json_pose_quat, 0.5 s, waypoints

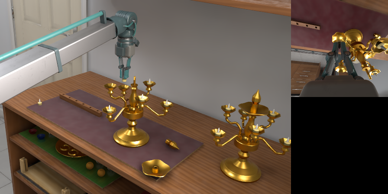R 1014 85 240, -1 -3 -100, 26 -97 3, 6. Base. Camera 54 -784 721, 72 56 -41, 64 -77 7
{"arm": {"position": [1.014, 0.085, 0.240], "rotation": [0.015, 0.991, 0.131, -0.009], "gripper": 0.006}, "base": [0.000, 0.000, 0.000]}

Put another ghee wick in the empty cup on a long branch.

{"arm": {"position": [1.012, 0.085, 0.212], "gripper": 0.007}}
